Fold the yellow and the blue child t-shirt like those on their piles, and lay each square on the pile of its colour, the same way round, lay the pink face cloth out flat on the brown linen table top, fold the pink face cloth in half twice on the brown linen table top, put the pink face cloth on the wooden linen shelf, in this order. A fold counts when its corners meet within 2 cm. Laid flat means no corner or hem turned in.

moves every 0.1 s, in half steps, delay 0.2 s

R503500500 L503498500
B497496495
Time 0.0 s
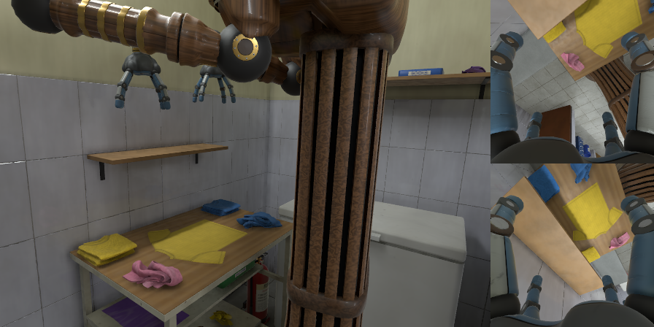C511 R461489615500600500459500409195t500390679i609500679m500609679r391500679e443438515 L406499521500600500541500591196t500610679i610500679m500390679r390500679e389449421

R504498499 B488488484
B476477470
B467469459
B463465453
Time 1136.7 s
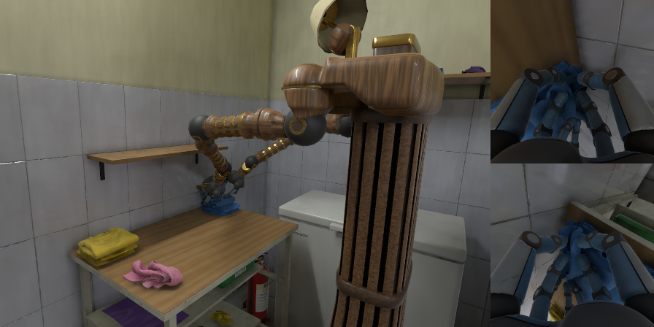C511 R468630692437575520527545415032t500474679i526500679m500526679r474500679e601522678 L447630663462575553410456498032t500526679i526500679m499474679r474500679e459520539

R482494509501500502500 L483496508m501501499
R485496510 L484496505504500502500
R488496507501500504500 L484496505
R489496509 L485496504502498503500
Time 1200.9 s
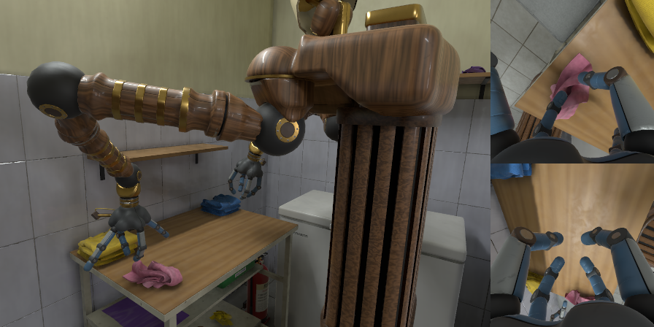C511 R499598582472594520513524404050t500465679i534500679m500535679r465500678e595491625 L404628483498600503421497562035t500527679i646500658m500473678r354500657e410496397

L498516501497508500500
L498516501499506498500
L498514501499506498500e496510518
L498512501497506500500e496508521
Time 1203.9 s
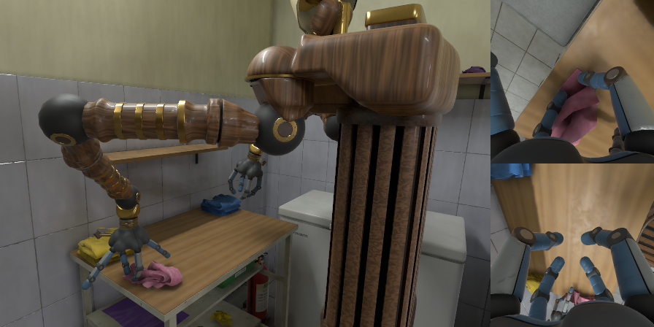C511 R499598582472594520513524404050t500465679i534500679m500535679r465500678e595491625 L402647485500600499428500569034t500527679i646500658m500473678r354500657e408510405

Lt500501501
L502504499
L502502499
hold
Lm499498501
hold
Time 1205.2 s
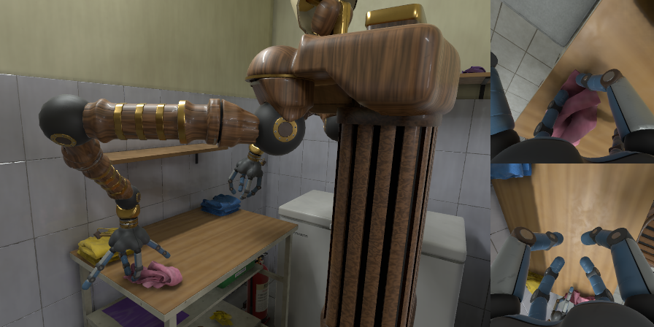C511 R499598582472594520513524404050t500465679i534500679m500535679r465500678e595491625 L402647485500600500428500569025t500521679i646500658m500477679r354500657e408510405

Lt500496500m500505500
Lt500496500m500504500
Lt500496500m500504500
Lt500496500m500505500
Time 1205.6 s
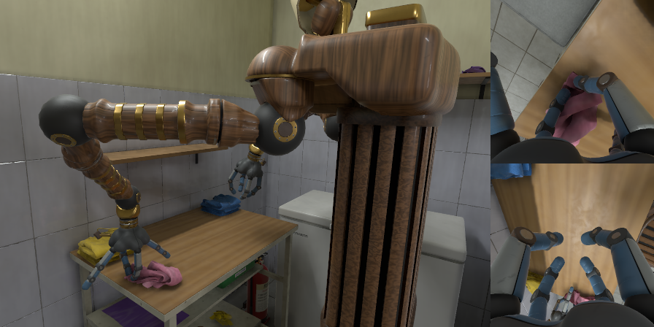C511 R499598582472594520513524404050t500465679i534500679m500535679r465500678e595491625 L402647485500600500428500569013t500515679i646500658m500483679r354500657e408511405

Lt500496500
Lt500496500m500505500
Lt500495500m500505500
Lt500495500m500501500
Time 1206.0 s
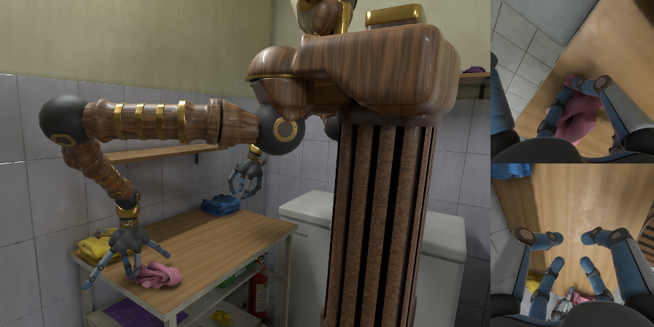C511 R499598582472594520513524404050t500465679i534500679m500535679r465500678e595491625 L403647485500600500428500569005t500511679i646500658m500487679r354500657e408510405

Lt500496498i499500501m500506497r501500501
Lt500492495i494500505m500512494r506500505
Lt500491494i492500506m500515492r507500506
Li492500506r508500506
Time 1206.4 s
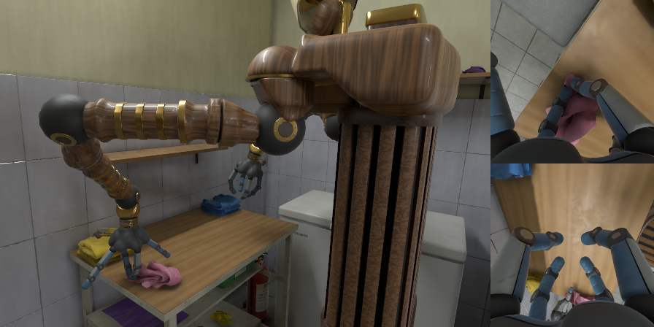C511 R499598582472594520513524404050t500465679i534500679m500535679r465500678e595491625 L402647485500600500428500569004t500510680i645500658m500487680r354500658e408510405

Li492500506r508500506
Li492500506r508500506
Li492500505r508500505
Li492500505r508500505
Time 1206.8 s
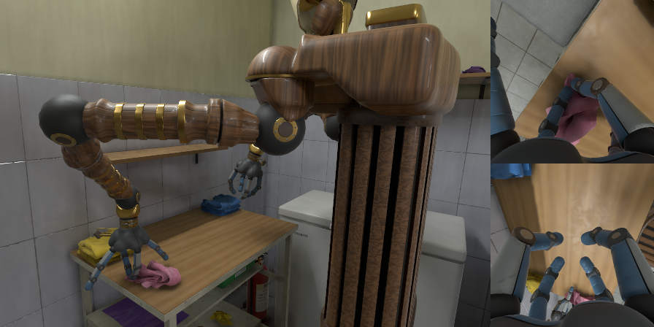C511 R499598582472594520513524404050t500465679i534500679m500535679r465500678e595491625 L402647485500600500428500569003t500510680i636500665m500488680r364500665e408510405

Li492500505r508500505
Li492500505r508500505
Li491500505r509500505
Li492500504r509500504
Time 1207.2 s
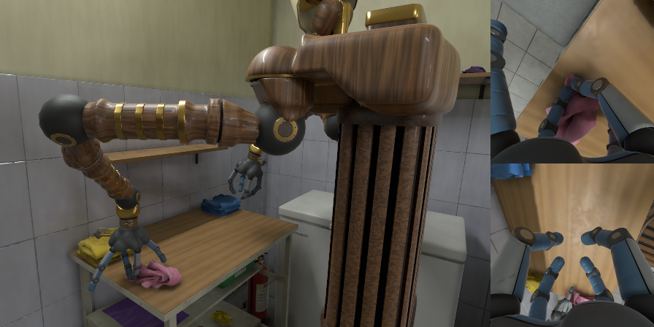C511 R499598582472594520513524404050t500465679i534500679m500535679r465500678e595491625 L402647485500600500428500569003t500510680i626500672m500488680r373500671e408510405

Li494500503r507500503
Li496500502
Lr502500501
hold
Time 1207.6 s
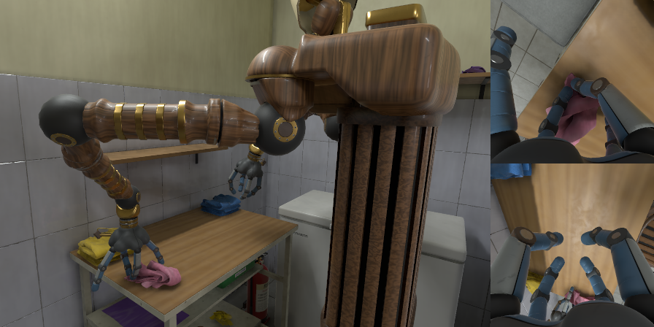C511 R499598582472594520513524404050t500465679i534500679m500535679r465500678e595491625 L402647485500600500428500569003t500510680i617500677m500488680r383500676e408510405

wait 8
L502498499
L502492499
L500488497
L500484497
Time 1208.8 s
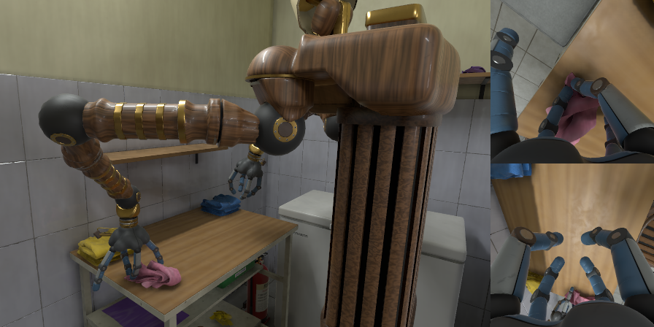C511 R499598582472594520513524404050t500465679i534500679m500535679r465500678e595491625 L402647485500600499428500569002t500510680i616500677m500488680r384500677e408510405

L502482499
L503484498
L503490498
hold
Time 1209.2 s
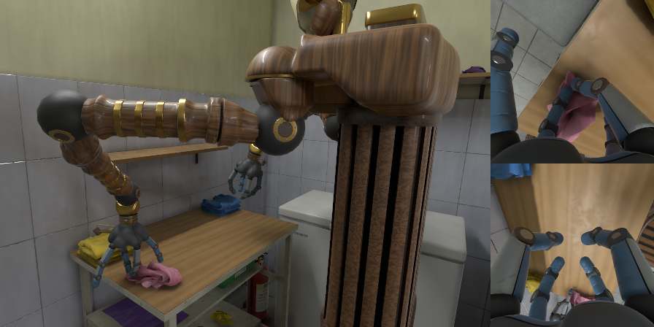C511 R499598582472594520513524404050t500465679i534500679m500535679r465500678e595491625 L402643485499600500428500569002t500510680i616500677m500488679r384500677e408508404

hold
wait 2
L506490501
L508480501502500499500
L508472501
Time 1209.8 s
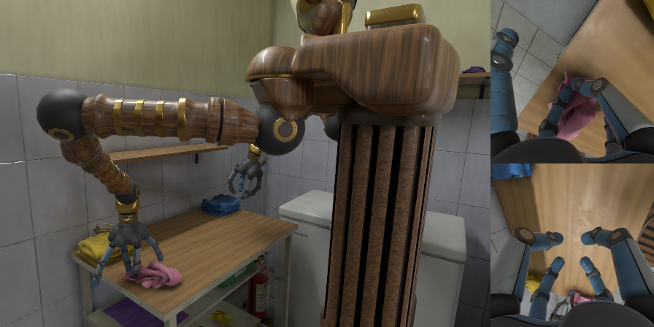C511 R499598582472594520513524404050t500465679i534500679m500535679r465500678e595491625 L403643485500600499428500569002t500510680i616500677m500488679r384500677e408507404

L510470503502500499500e501482502
L511466504503500498500e502478496
L512464503
L512462503502500499500
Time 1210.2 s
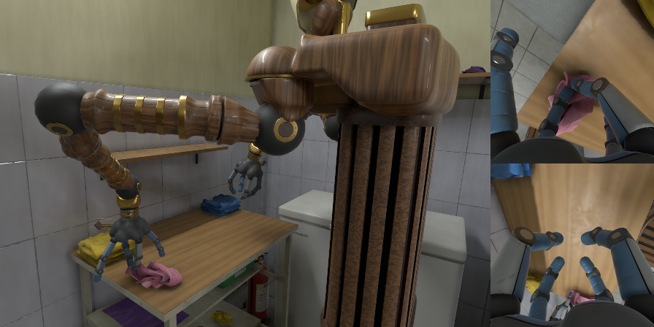C511 R499598582472594520513524404050t500465679i534500679m500535679r465500678e595491625 L404637486501600501428500569002t500510680i616500677m500488679r384500677e409502402

L514460504503500498500
L512458503
L514458502502500499500e505474496
L515458503503500498500e505476496
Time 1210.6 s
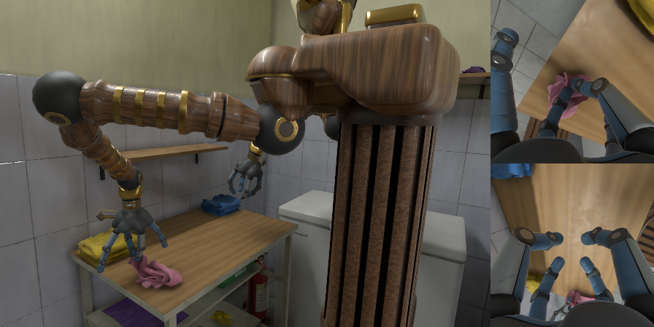C511 R499598582472594520513524404050t500465679i534500679m500535679r465500678e595491625 L407628487502600503428499569002t500510680i616500677m500488679r384500677e410497399

L515460503e504480489
L512462503503500498500e504484492
L512464503e505482496
L511466501
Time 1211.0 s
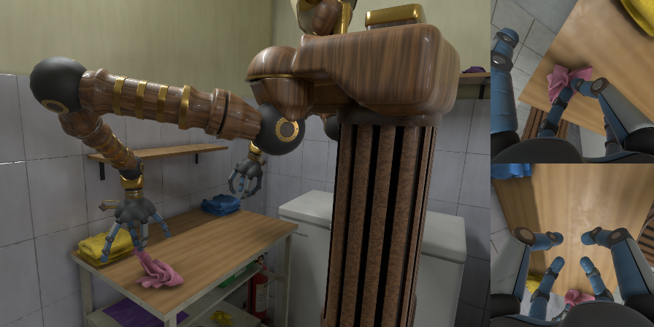C511 R499598582472594520513524404050t500465679i534500679m500535679r465500678e595491625 L410619488503600505428499569002t500510680i616500677m500488679r384500677e411491397

L510468503502500499500
L510472503
L508478501502500499500
L506486501
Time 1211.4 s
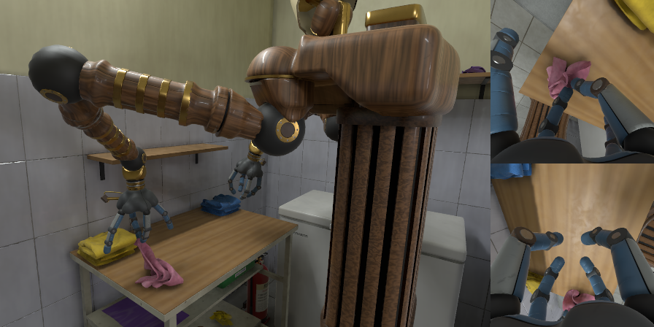C511 R499598582472594520513524404050t500465679i534500679m500535679r465500678e595491625 L412612489504600506428499569002t500510680i616500677m500488679r384500677e412487395

hold
hold
hold
hold
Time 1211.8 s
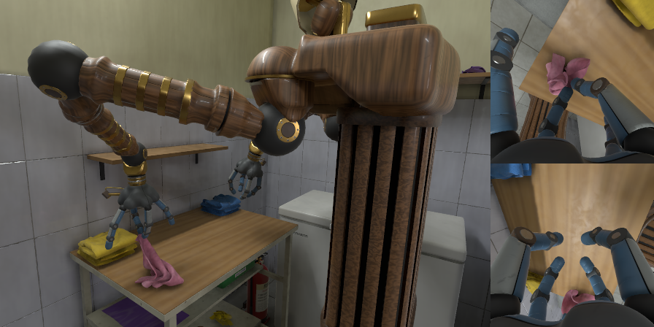C511 R499598582472594520513524404050t500465679i534500679m500535679r465500678e595491625 L413610489504600507428498569002t500510680i616500677m500488679r384500677e413486395

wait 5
L504490499502500499500
L507480502
L508474504502502499500e502486503
L508472504502502499500
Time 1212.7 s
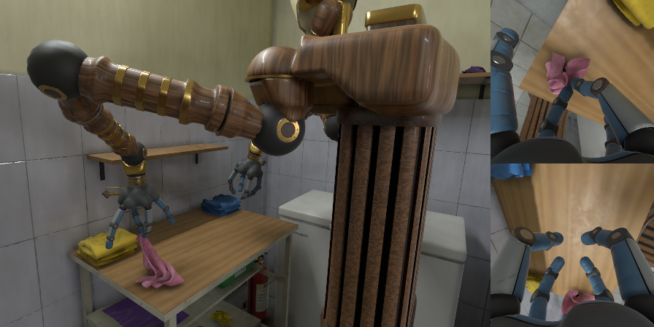C511 R499598582472594520513524404050t500465679i534500679m500535679r465500678e595491625 L413608490505600507428499569002t500510680i616500677m500488679r384500677e413486394

L511468504502500499500
L511466504502500499500
L509464505503500498500
L512464506e505486496
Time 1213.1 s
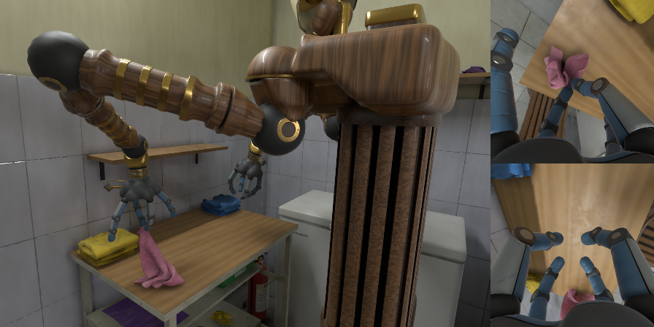C511 R499598582472594520513524404050t500465679i534500679m500535679r465500678e595491625 L415602491506599508428498570002t500510680i616500677m500488679r384500677e414482393

L512462506503502498500
L513460507e501504492
L513458507503500498500e498522484
L513458507
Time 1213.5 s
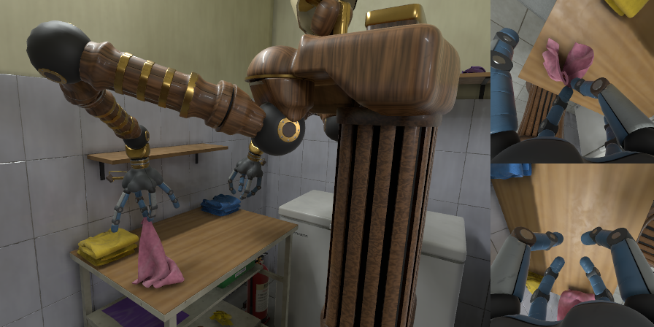C511 R499598582472594520513524404050t500465679i534500679m500535679r465500678e595491625 L418593493507599510429498570002t500510680i616500677m500488679r384500677e416479390

L513458507503500498500
L516456510502502496500
L514454512503502498500
L514454512503500498500e501502494
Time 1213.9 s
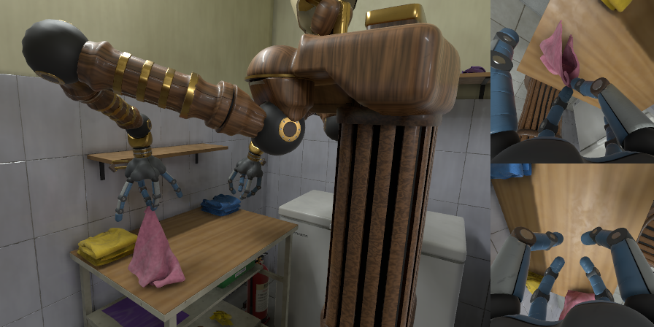C511 R499598582472594520513524404050t500465679i534500679m500535679r465500678e595491625 L420584495509599512429498570002t500510680i616500677m500488679r384500677e416479388

L516454510503500498500e497520492
L516454510503500498500
L516456510503500498500
L516456510
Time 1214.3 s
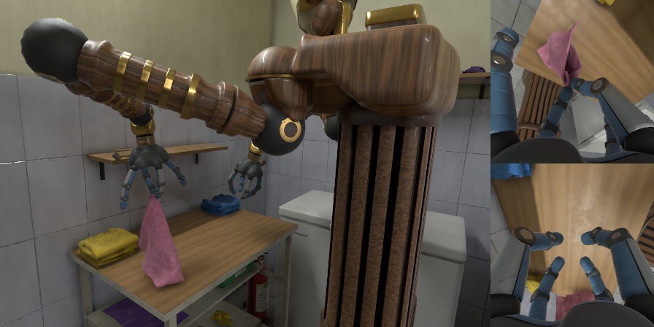C511 R499598582472594520513524404050t500465679i534500679m500535679r465500678e595491625 L423574498510598515429497570002t500510680i616500677m500488679r384500677e417479386

L516454513502502496500
L517454515
L517456512503500498500e498500507
L516456513e492518506
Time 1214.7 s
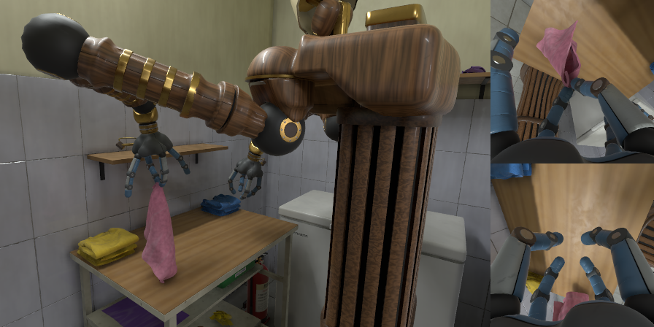C511 R499598582472594520513524404050t500465679i534500679m500535679r465500678e595491625 L427564501512598516430497571002t500510680i616500677m500488679r384500677e417477386

L514458512502500499500
L516460513503502498500
L516460513
L514462512502500499500
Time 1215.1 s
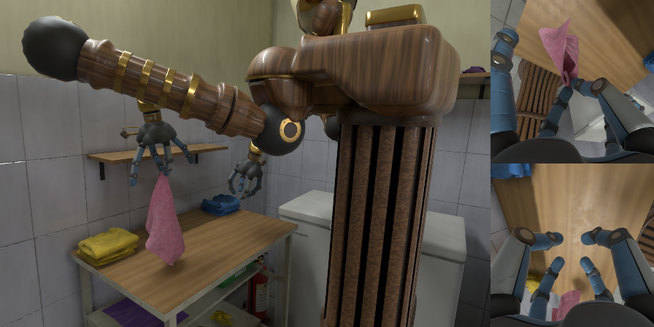C511 R499598582472594520513524404050t500465679i534500679m500535679r465500678e595491625 L430555504513597518430496571002t500510680i616500677m500488679r384500677e417478387

L514462512e501484514
L514464512502500499500e500488516
L514466512503500498500e493510513
L513470510e486530514
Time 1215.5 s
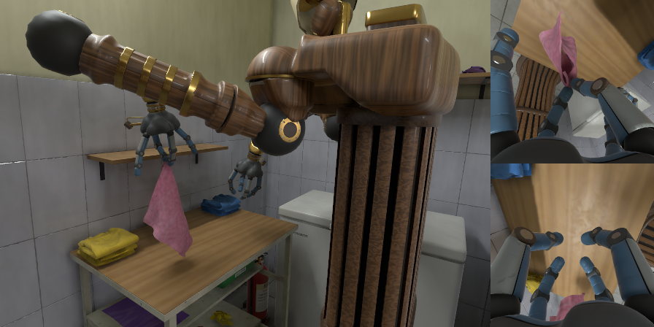C511 R499598582472594520513524404050t500465679i534500679m500535679r465500678e595491625 L433546507514597519430496571002t500510680i616500677m500488679r384500677e417475389

L510472510
L509474508502500499500
L511476507
L509478505
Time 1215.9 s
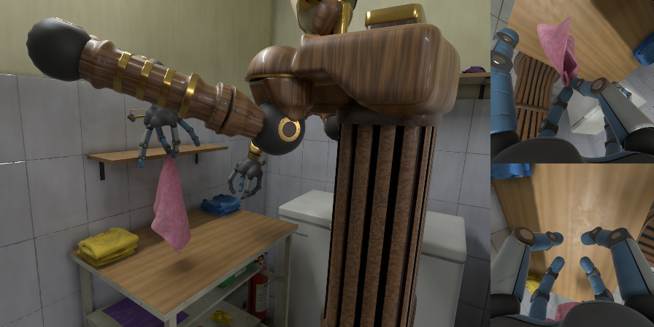C511 R499598582473594520513524404050t500465679i534500679m500535679r465500678e595491625 L435540510515597521429496571002t500510680i616500677m500488679r384500677e416477391

L507486502
hold
hold
hold
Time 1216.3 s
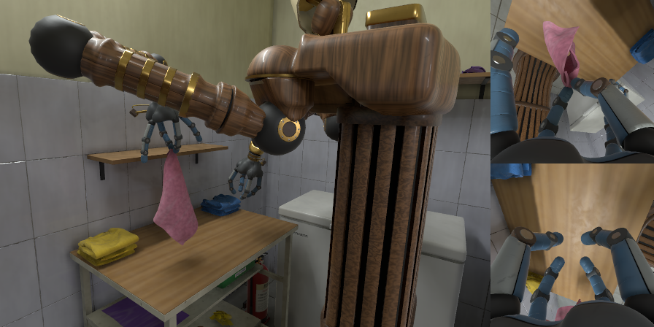C511 R499598582472594520513524404050t500465679i534500679m500535679r465500678e595491625 L436538511515597521430496571002t500510680i616500677m500488679r384500677e416476392

hold
hold
hold
L502498499
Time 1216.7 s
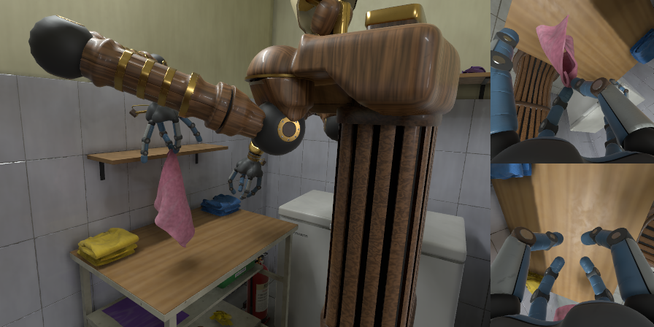C511 R499598582472594520513524404050t500465679i534500679m500535679r465500678e595491625 L436538511515597521430496571002t500510680i616500677m500488679r384500677e416476392

hold
hold
hold
hold
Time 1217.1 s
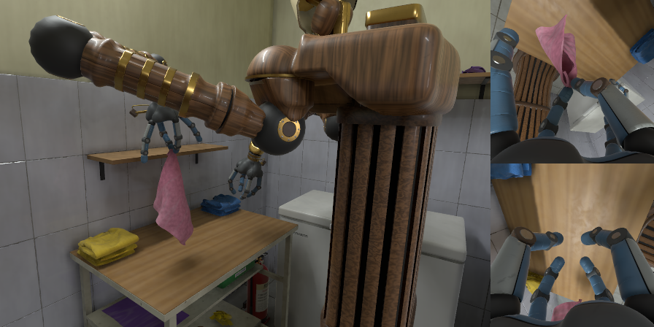C511 R499598582472594520513524404050t500465679i534500679m500535679r465500678e595491625 L436538511515597521430496571002t500510680i616500677m500488679r384500677e416476392

hold
hold
hold
hold
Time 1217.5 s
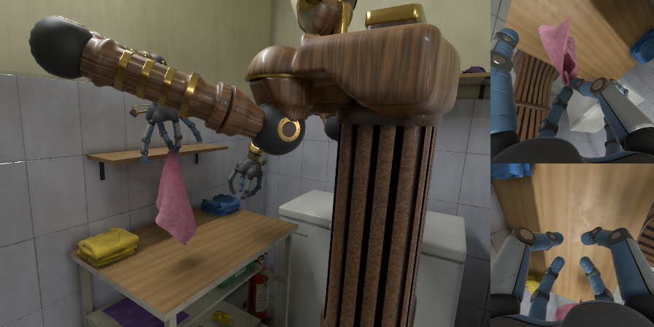C511 R499598582472594520513524404050t500465679i534500679m500535679r465500678e595491625 L436538511515597521430496571002t500510680i616500677m500488679r384500677e416476392

hold
hold
hold
hold
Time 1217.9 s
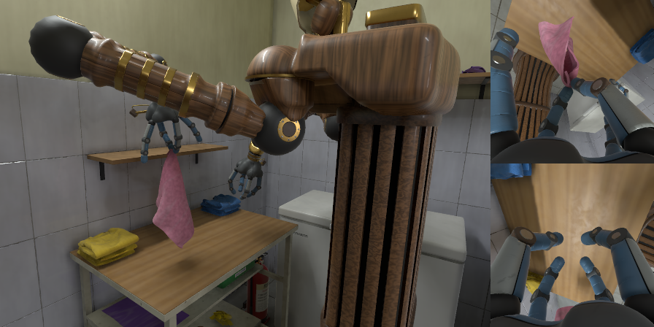C511 R499598582472594520513524404050t500465679i534500679m500535679r465500678e595491625 L436538511515597521430496571002t500510680i616500677m500488679r384500677e416476392

hold
hold
hold
hold
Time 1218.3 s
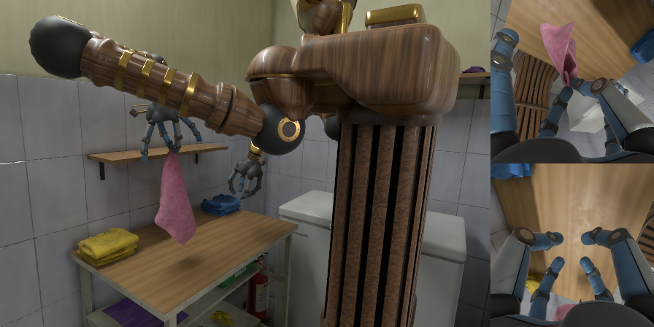C511 R499598582472594520513524404050t500465679i534500679m500535679r465500678e595491625 L436538511515597521430496571002t500510680i616500677m500488679r384500677e416476392

hold
hold
hold
hold
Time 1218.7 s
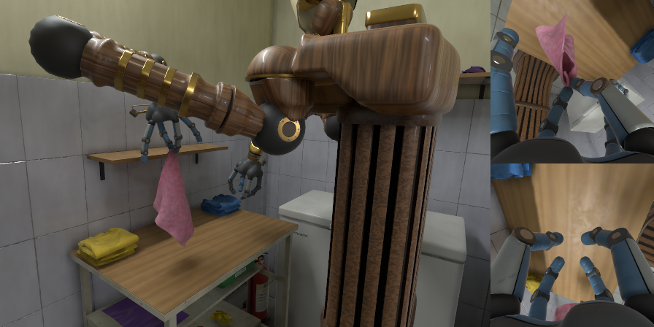C511 R499598582472594520513524404050t500465679i534500679m500535679r465500678e595491625 L436538511515597521430496571002t500510680i616500677m500488679r384500677e416476392

hold
hold
hold
hold
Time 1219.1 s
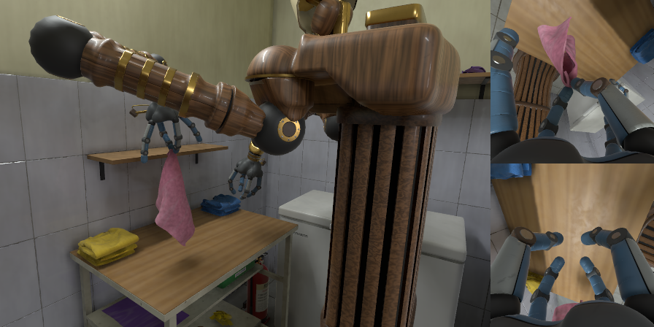C511 R499598582472594520513524404050t500465679i534500679m500535679r465500678e595491625 L436538511515597521430496571002t500510680i616500677m500488679r384500677e416476392

hold
hold
hold
hold
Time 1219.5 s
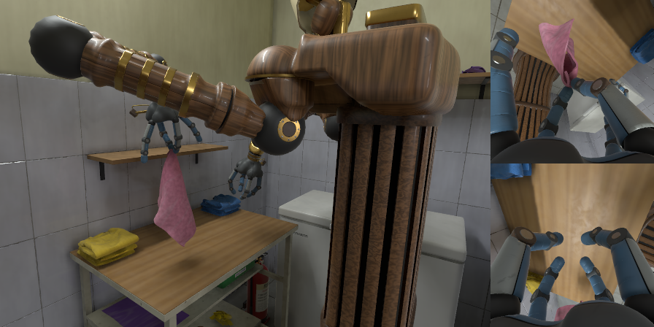C511 R499598582472594520513524404050t500465679i534500679m500535679r465500678e595491625 L436538511515597521430496571002t500510680i616500677m500488679r384500677e416476392

hold
hold
hold
hold
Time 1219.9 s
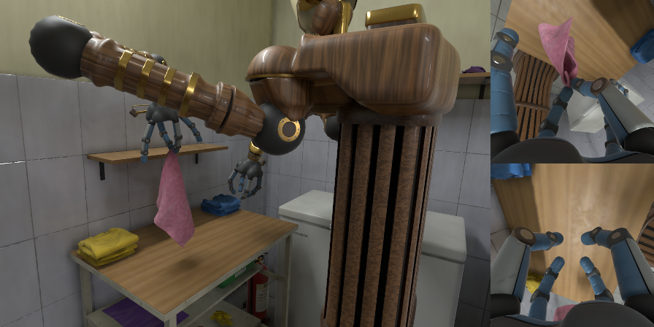C511 R499598582472594520513524404050t500465679i534500679m500535679r465500678e595491625 L436538511515597521430496571002t500510680i616500677m500488679r384500677e416476392

hold
hold
hold
hold
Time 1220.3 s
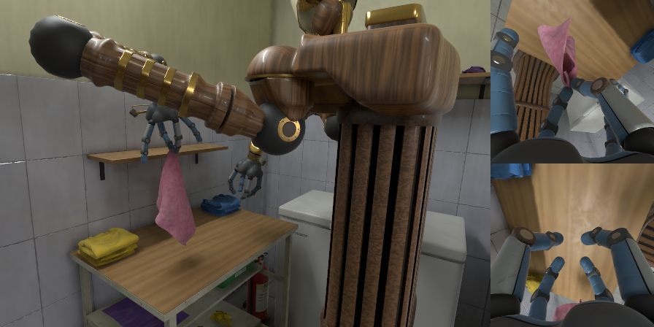C511 R499598582472594520513524404050t500465679i534500679m500535679r465500678e595491625 L436538511515597521430496571002t500510680i616500677m500488679r384500677e416476392

hold
hold
hold
hold
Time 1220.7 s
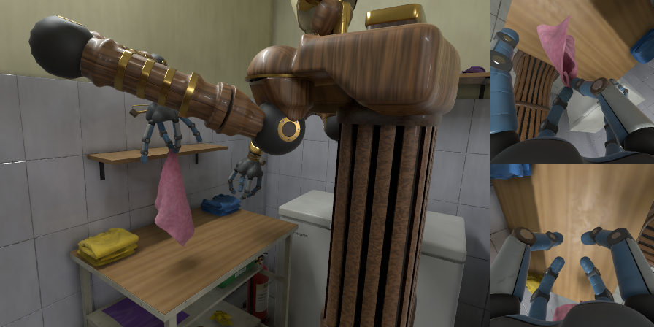C511 R499598582472594520513524404050t500465679i534500679m500535679r465500678e595491625 L436538511515597521430496571002t500510680i616500677m500488679r384500677e416476392

hold
hold
hold
hold
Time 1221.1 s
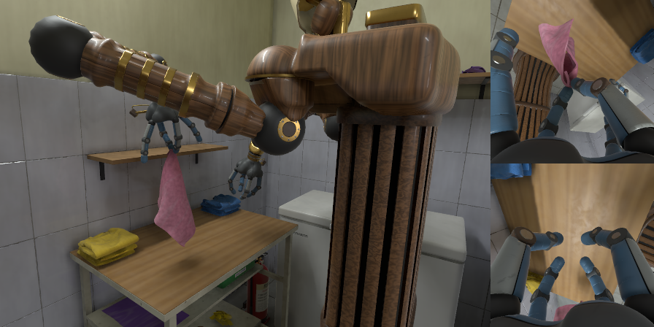C511 R499598582472594520513524404050t500465679i534500679m500535679r465500678e595491625 L436538511515597521430496571002t500510680i616500677m500488679r384500677e416476392

R499498496498500501500t500495500i505500500m500504500r495500500 L502498499500494497500
R498498494m500505500 L502500499499488496500
R498498494497500502500i505500500 L500500500498484497500e502490503
R498498494497500502500 L500498500498484497500
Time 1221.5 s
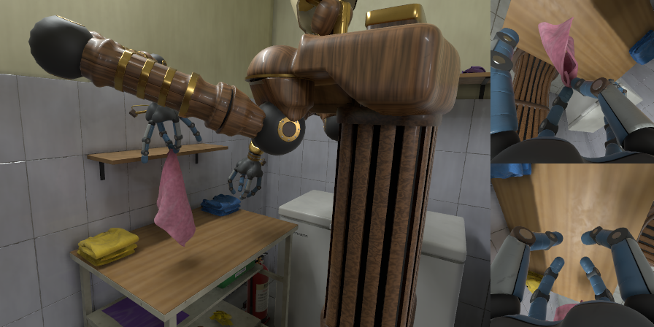C511 R498598581472594519513524404056t500462679i537500679m500537679r462500678e595491625 L436538511516596521426497568002t500510680i616500677m500488679r384500677e416477392

R498496494497502502500 L502498499498482497500
R497496492494502502500 L500500500498480497500
R497498492494500502500 L500500500496480495500e495510509
R495498494495500504500 L500500500496480495500e489526511
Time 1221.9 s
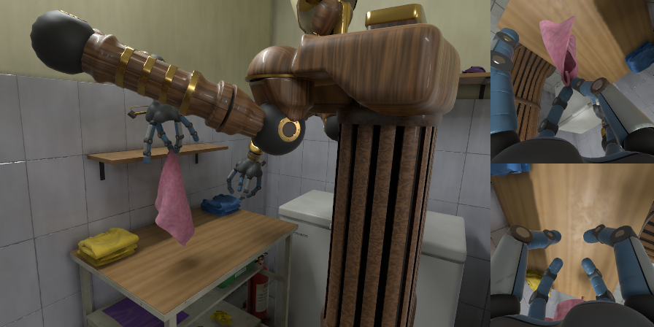C511 R497597580471594516512521403060t500460679i540500679m500540679r461500678e597493625 L435538511515597521417501557002t500510680i616500677m500488679r384500677e417474392

R495498494495500504500 L500500500496480495500
R494496492495500504500 L500498500496478495500
R495496491494502502500 L500498500496476495500
R497498492494502502500 L500498500496476495500
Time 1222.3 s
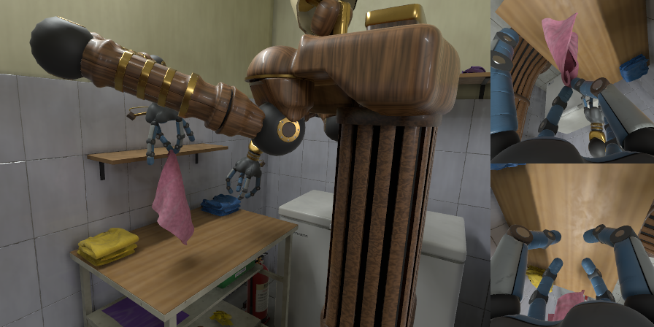C511 R496597579468594513511517402060t500460679i540500679m500540679r461500678e598494625 L435538512516597521410506542002t500510680i616500677m501488679r384500677e416476393

R497498492495500504500 L499500498496476495500
R495496491495500504500 L499500498496474495500e496506508
R494496489494500502500 L500500500496474495500e490522510
R493498491494502502500 L498500501496474495500
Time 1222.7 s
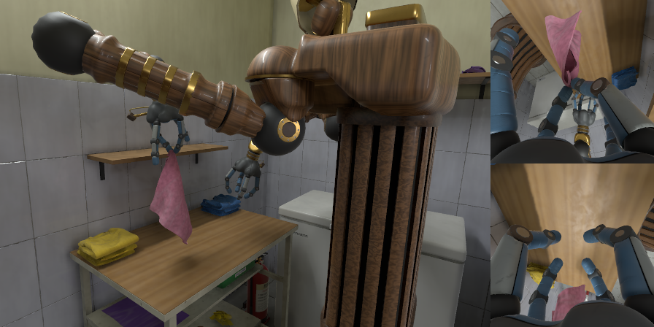C511 R495597577467594509510513401060t500460679i540500679m500540679r461500678e600496625 L435538512515597521403510524002t500510680i616500677m501488679r384500677e416475393

R494498492494502505500 L498500501495472494500
R495496491494500505500 L500498500495472494500
R495496491494500505500 L502500499495472494500
R494496489492502503500 L500500500495470494500e496506508
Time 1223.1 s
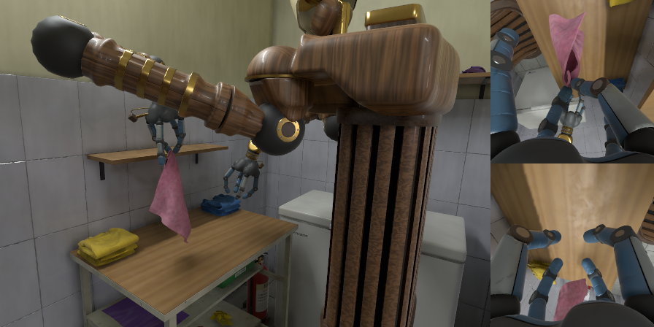C511 R493596575464593505509509401060t500460679i540500679m500540679r461500678e601498626 L434539513515597520401515502002t500510680i616500677m502488679r384500677e416475394

R494498489492502503500 L498500501496470495500e492518509
R493498491494500505500 L498500501496470495500
R493496491494500505500 L500500500495470494500
R494496489492502503500 L500500500495468494500
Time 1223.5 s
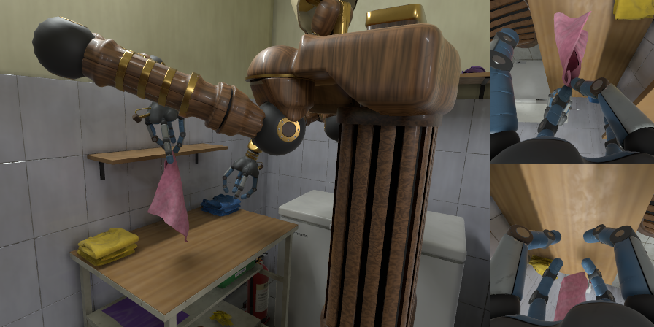C511 R491596573462592500508504400060t500460679i540500679m500540679r461500678e603500626 L433539513515597521404519479002t500510680i616500677m502488679r384500677e415476395

R494496489492502503500 L500500500495468494500
R493496491492500503500 L500498500495468494500e496506511
R493498491494500505500 L500498500495468494500e490522513
R493498491494502505500 L498500501495468494500
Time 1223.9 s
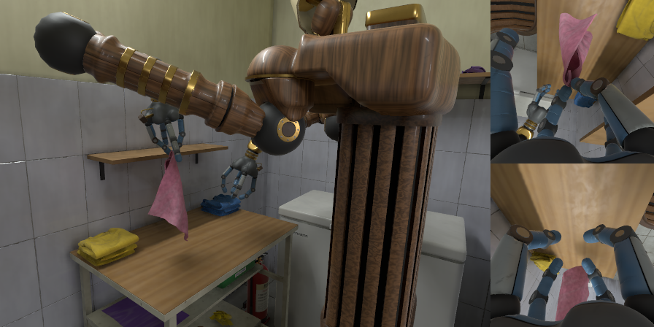C511 R489595571459591495507498400060t500460679i540500679m500540679r461500678e604503626 L433539514515597520414522455002t500510680i616500677m503488679r384500677e416475395

R493496488492502503500 L498502501494468492500
R493496488492500503500 L498500501494466492500
R494496489492500506500 L500498500495466494500e498504507
R494496489492502506500 L500500500495466494500e492520509
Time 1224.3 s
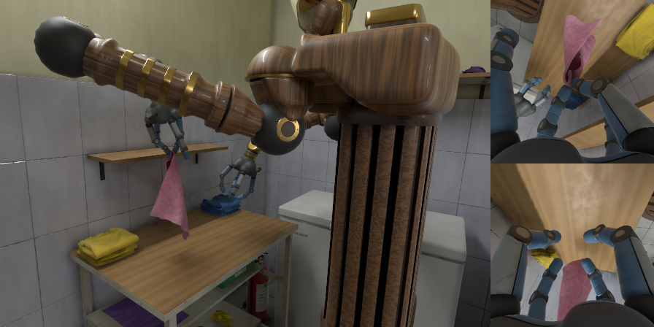C511 R487595569457590491507493400060t500460679i540500679m500540679r461500678e605506626 L432540515515597520429524433002t500510680i616500677m504489679r384500677e416475397

R493496488492502503500 L500500500495466494500
R491498489492502503500 L497500500495466494500
R491498489492500503500 L497500500495466494500
R493498488491500505500 L498500501495466494500
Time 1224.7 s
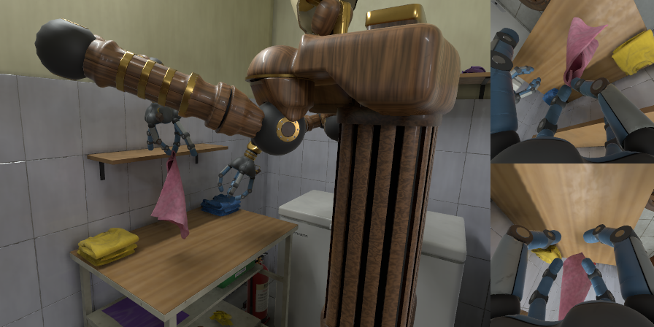C511 R485594567454588486505487401060t500460679i540500679m500540679r461500678e607509626 L432540515514597520451524416002t500510680i616500677m504489679r384500677e415476397

R493496488492502506500 L498500501495466494500e494512512
R494496489494502505500 L500500500495464494500e490524510
R491496489492500503500 L498500501495464494500
R491498489491500505500 L498500501495466494500
